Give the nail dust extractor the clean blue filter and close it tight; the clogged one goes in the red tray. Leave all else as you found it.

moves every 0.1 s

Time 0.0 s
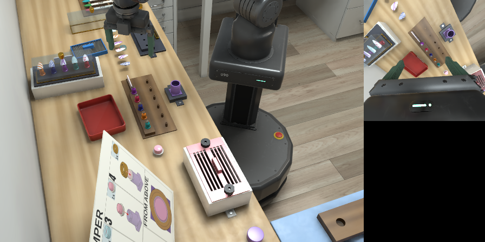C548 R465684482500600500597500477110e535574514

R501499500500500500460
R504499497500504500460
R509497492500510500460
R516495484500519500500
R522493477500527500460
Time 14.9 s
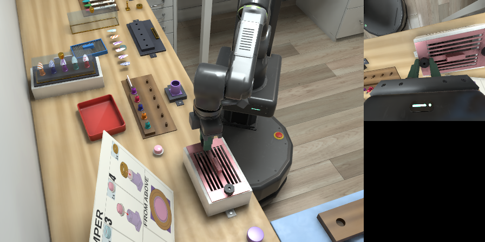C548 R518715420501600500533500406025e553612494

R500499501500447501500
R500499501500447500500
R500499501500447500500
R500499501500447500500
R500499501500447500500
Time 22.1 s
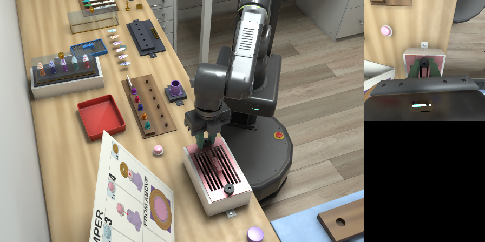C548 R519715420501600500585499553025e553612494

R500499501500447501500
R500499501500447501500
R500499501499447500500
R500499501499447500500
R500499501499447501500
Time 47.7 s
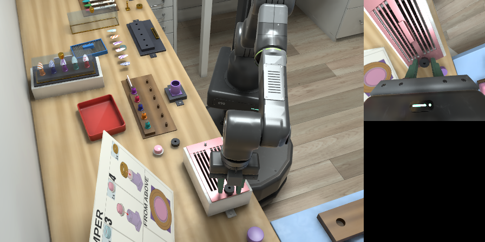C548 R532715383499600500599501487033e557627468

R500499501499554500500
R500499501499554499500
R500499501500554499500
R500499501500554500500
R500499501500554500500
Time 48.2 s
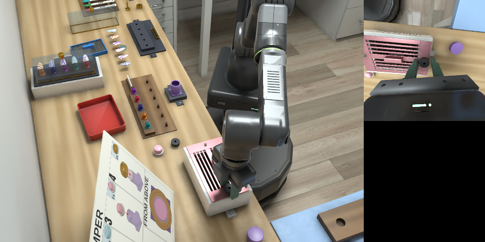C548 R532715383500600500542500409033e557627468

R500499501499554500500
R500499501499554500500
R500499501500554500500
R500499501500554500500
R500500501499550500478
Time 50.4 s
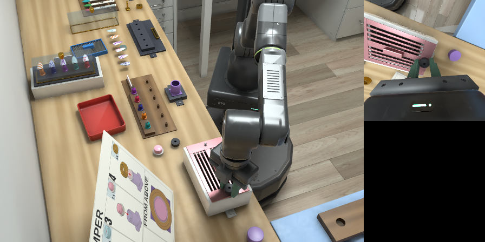C548 R532715383500600500577500436025e557627468

R500499501501447501500
R500499501500447501500
R500499501500447501500
R500499501500447501500
R500499501500447501500
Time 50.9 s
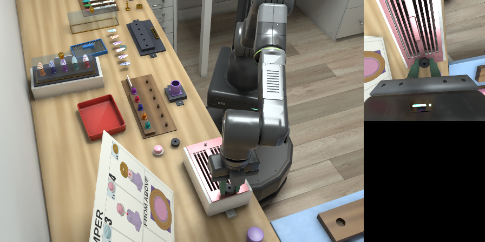C548 R532715383501600500595499530025e557627468

R500498501500447501500
R500498501500447501500
R500498501500447501500
R500498501500447501500
R500498501500447501500
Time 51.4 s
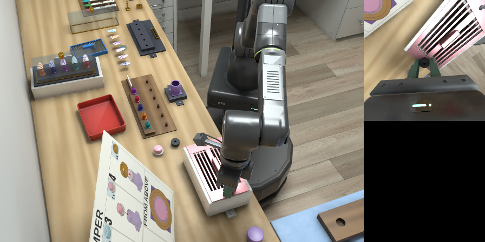C548 R532715383500600500527499596025e557627468

R500498501499447501500
R500498501499447500500
R500498500500447500500
R500498500500447500500
R500498500500447500500
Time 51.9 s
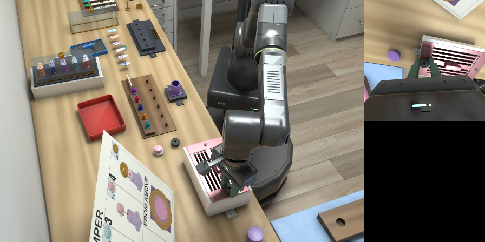C548 R532715383500600500434500575025e557627468

R500498501500450500510
R500498501500467500508
R500498501500486500500
R500498501500495500500
R500499501500500500500
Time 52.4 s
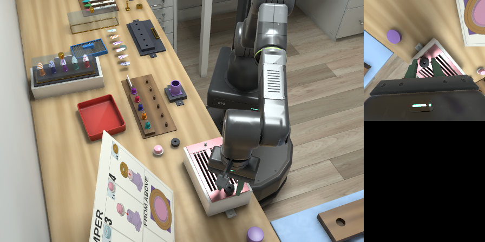C548 R532715383500600500405500532035e557627468

R500500501500520500500
R500500501500542500500
R500499501499552500500
R500499501499554500500
R500499501500554500500
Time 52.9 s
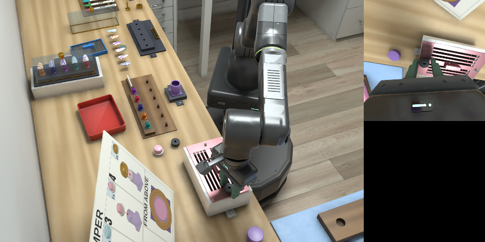C548 R532715383500600500450500586033e557627468

R500500501500554500500
R500500500500554500500
R500499501500554500500
R500499501500554500500
R500499501499554500500
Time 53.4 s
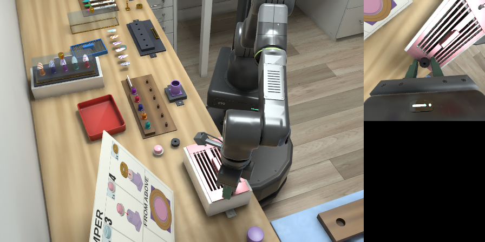C548 R532715383500600500547500588033e557627468

R500499501499554500500
R500499501500554500500
R500499501500554500500
R500500501499554500500
R500499501499554500500
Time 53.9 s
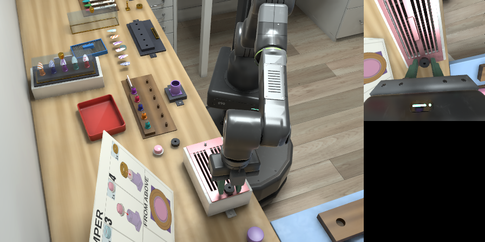C548 R532715383499600500600501507033e557627468

R500499501500554499500
R500499501500554499500
R500499501500554500500
R500499501499553500500
R500500501499553500500
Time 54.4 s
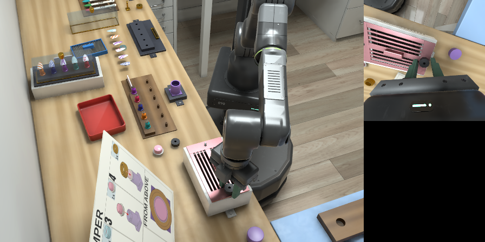C548 R532715383500600500559500419033e557627468

R500499501500554500500
R500499500500554500500
R500499500499554500500
R500500501499554500500
R500499502499554500500
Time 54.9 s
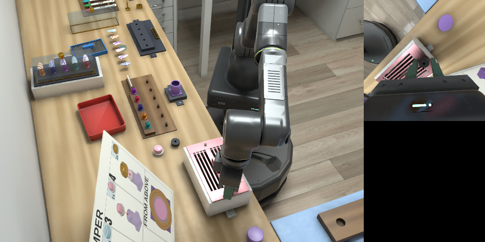C548 R532715383500600500463500407033e557627468

R500499501500550500478
R500499501500530500500
R500500501500508500500
R500499501
hold
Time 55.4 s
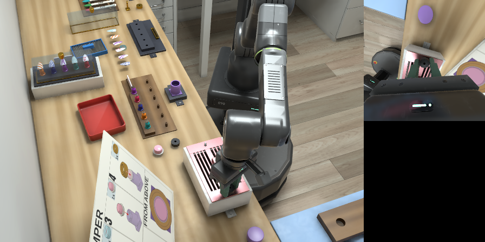C548 R532715383499600500426500433026e557627468

hold
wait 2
R500499500500477500500
R500499500500455500500
R500499501500446500500
R500499501500445500500
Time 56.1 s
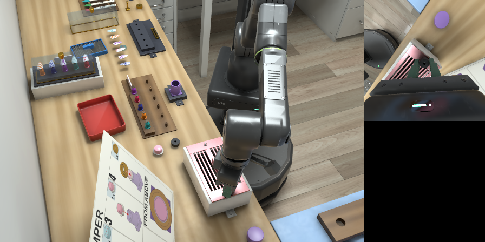C548 R532715383499600500470500405025e557627468

R500499501500446500500
R500499501500446500500
R500499501501446500500
R500499501501446500500
R500499501500446500500
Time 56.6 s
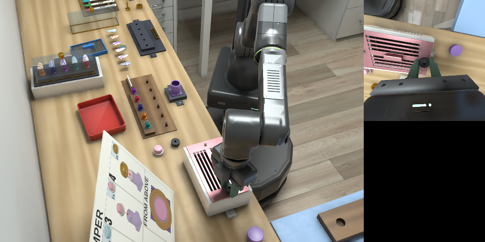C548 R532715383500600500565500424025e557627468

R500499501500446501500
R500499501501446501500
R500499501501445501500
R500499501500445501500
R500499501500446501500
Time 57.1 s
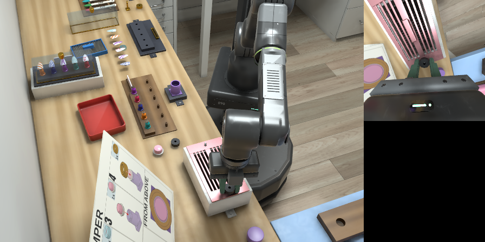C548 R532715383500600500599500516025e557627468

R500499501500446501500
R500499501500446501500
R500498501500446501500
R500498501500446501500
R500498501500446501500
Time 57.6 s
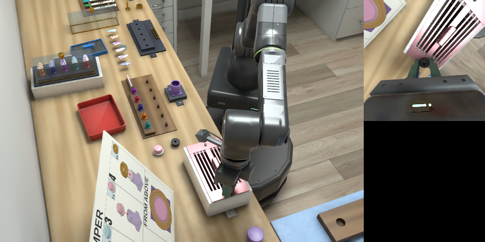C548 R532715383500600500539500592025e557627468

R500498501500446501500
R500498501500446501500
R500499501500449500500
R500499500500468500500
R499497500
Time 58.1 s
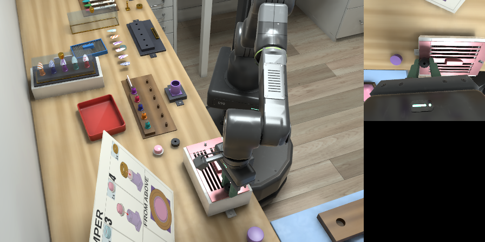C548 R532714383500600500454500589025e557627468

R500496501
R500495501
hold
hold
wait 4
R499499502
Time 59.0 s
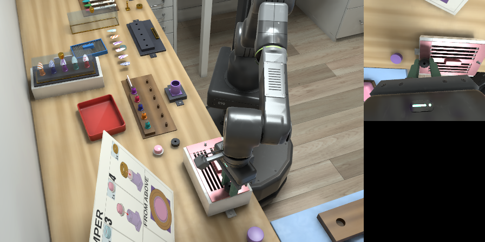C548 R532713383499600500453500588025e557627469

hold
hold
hold
R500493500
R500487499500502500500
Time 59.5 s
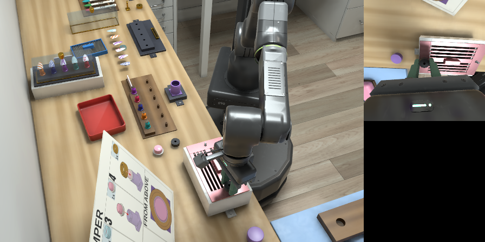C548 R532711383499600500453500588025e557627469

R499487491500505500500
R497491480500508499500
R494498468500511499500
R493503461499514500500
R495513465499515500500
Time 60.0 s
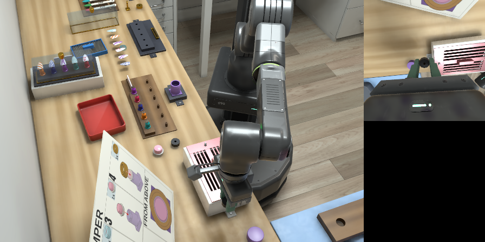C548 R529710368500600500472500596025e555636458

R497524475499515500500
R498535487499515500500
R499541496500514500500
R500536500500510500500
R500527501500506500500
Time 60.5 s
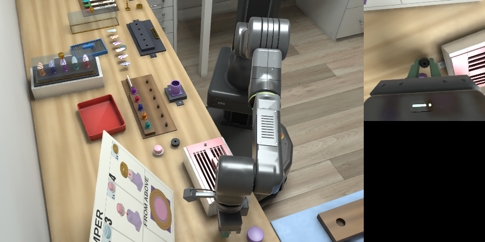C548 R528728363500600500495500600025e554647450

R500517501
R500511501
R500505501
R500500501499500500500
hold
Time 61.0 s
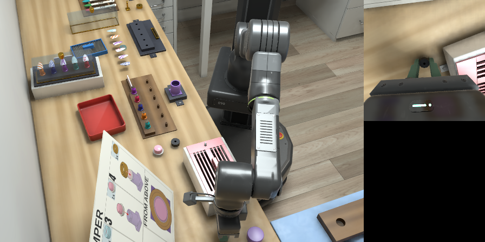C548 R528732363500600500496500600025e554648449

hold
R500500501500500500514
hold
hold
hold
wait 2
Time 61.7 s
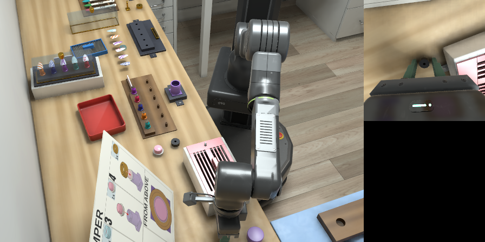C548 R528733363500600500496500600039e554648449

R500488501
R500478501500500501518
R499470500499498503500
R499468500497496507500
R497463503496495511500
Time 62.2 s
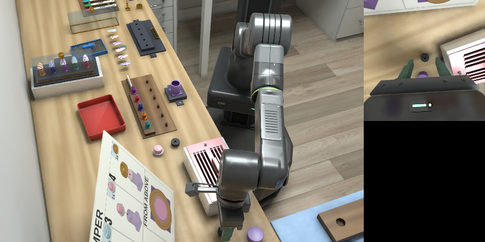C548 R528721363495600498493502600057e555644452

R497461507495494515500
R497466515494493517500
R498475525495492517500
R498484536496493517500
R499491543496494518500
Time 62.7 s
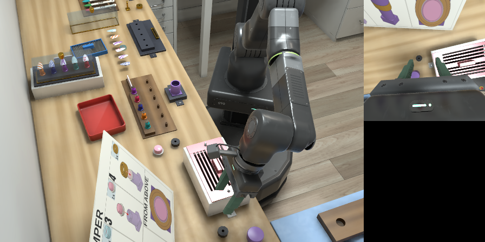C548 R527706373467593487479506598057e563627468

R500494546497494518500
R500496547497494518500
R500496546498495517500
R500496542499495516500
R500497532499497512500
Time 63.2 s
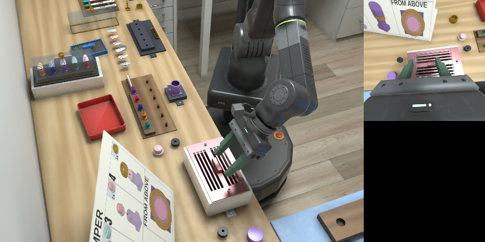C548 R527703397440577478467502595057e567614490

R500498521499498508500
R499499511
hold
hold
hold
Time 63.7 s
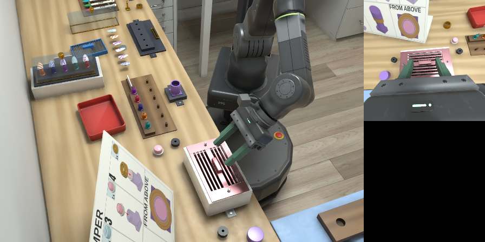C548 R527703403435572476466500594057e567612494

R498506500
R496513499
R494518498
R493520498500501501500
R494518499
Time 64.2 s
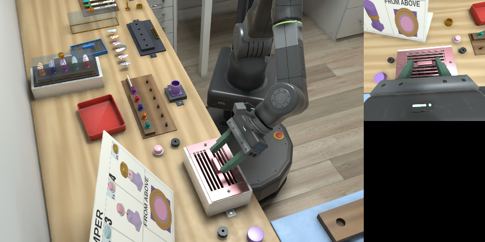C548 R525711402435572477466500594057e567614488

R496513499
R498506501
R499501501
hold
hold
R500499501500500500460
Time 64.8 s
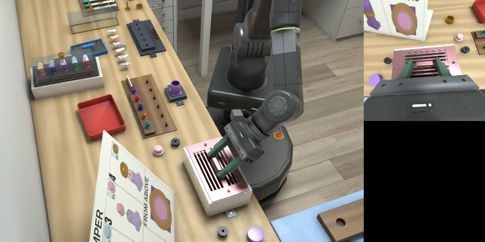C548 R524714401434572477467500594057e566615486

R500499501500500500460
R500499501500500500460
R500499501500500500460
R500499501500500500490
R500499501500500500490
R500498501500500500490
R500492501
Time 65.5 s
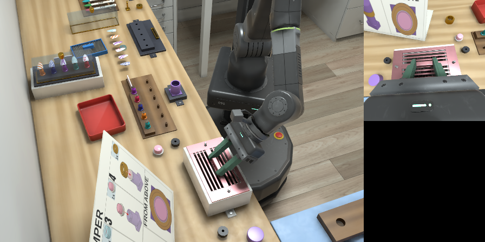C548 R524714401434572477467500594043e566615486

R500485501
R499483504500499500500
R498486509
R495490521500499500500
R492494533
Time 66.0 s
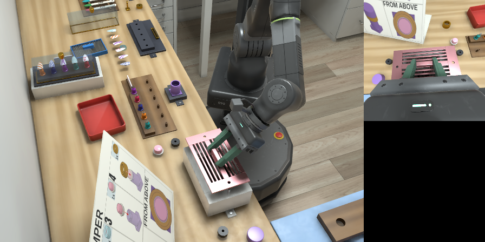C548 R523708405435572476465499594043e566612493

R490496539
R489498541
R488499545
R487499551
R487499553500502500500
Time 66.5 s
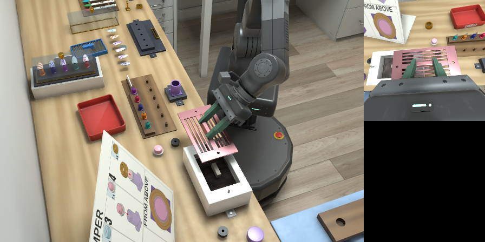C548 R517707429435572476465500594043e563606512

R487500552
R488502548500502501500
R489504542
R493510528
R497516514501500500500
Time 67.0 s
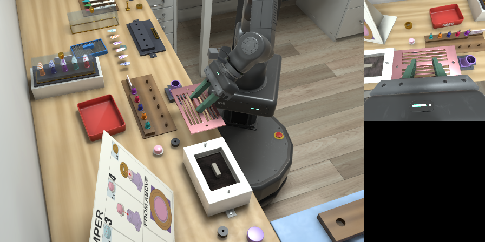C548 R511709452434572477467500595043e563603529

R499526504501499500500
R499532501
R500530500
R501521500
R501510501
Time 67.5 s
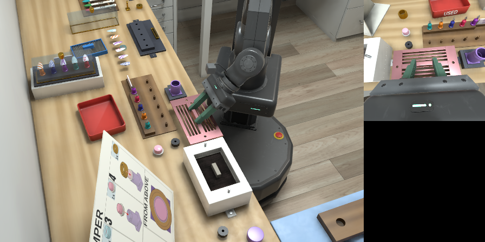C548 R511723453434572477467499594043e560605515

hold
hold
R500499500
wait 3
R500499499
hold
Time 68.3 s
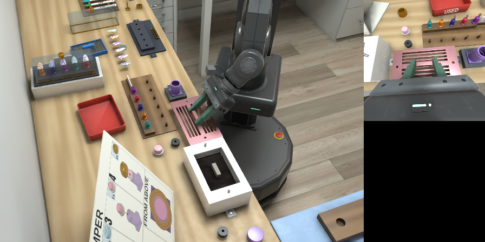C548 R511724453434572477467499594043e559606514

hold
hold
R500509501
R501517502500499499500
R501516501
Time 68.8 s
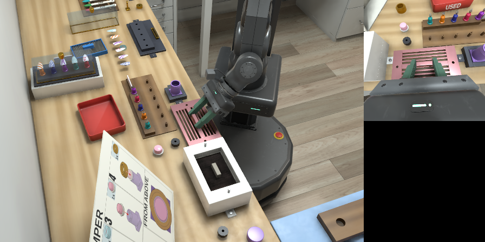C548 R511728454435572477466499594043e558606510

R500511501
R500506501
hold
hold
R500500500500500500500
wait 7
R500499500500500500511
R500500500
hold
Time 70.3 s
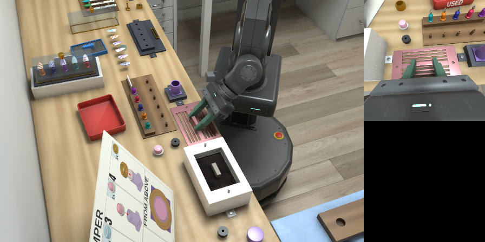C548 R511730453435572476466500594043e557607507

hold
hold
hold
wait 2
R500491501
R500481501500501500504
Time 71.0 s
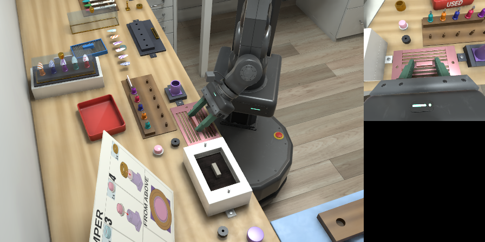C548 R511729453435572476466500594054e557607509

R500468501500502500500
R500459499500503500500
R503458493500503499500
R506465484500503499500
R509476475500501499500
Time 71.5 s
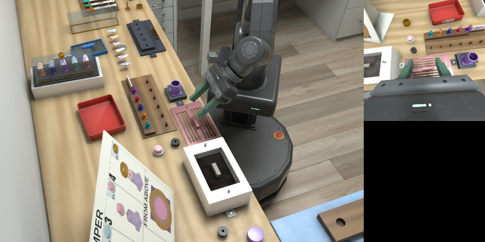C548 R512710450435573479470500595058e562604526

R510486469
R510494469500499499500
R509497471500498499500
R511497466500498499500
R514497458501498499500
